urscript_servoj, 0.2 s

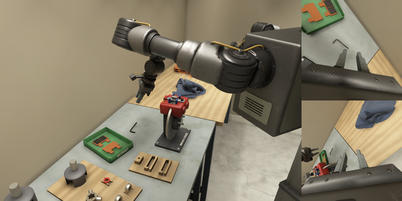R joints 80 38 -72 121 -67 -25 160, 551 -104 278, 48 49 -73, 19 -87 -46, 30. L joints 105 36 -124 103 -71 -21 52, 586 373 181, 35 32 -88, 92 -28 26, 30. Torso joints 794. Base. Camera -367 682 687, 82 -33 -46, -38 -92 -3
servoj([1.3966, 0.6604, -1.2510, 2.1184, -1.1736, -0.4310, 2.7981]) # right
rq_move(185) # right
servoj([1.8257, 0.6307, -2.1692, 1.7945, -1.2429, -0.3635, 0.9115]) # left
rq_move(185) # left
set_torso([0.794])
set_base([0.000, 0.000, 0.0000])

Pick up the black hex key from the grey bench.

servoj([1.3653, 0.6939, -1.2343, 2.1300, -1.1263, -0.4447, 2.7500]) # right
servoj([1.7406, 0.6239, -2.1203, 1.6105, -1.2197, -0.2332, 1.0282]) # left
set_base([0.000, 0.000, -0.0003])
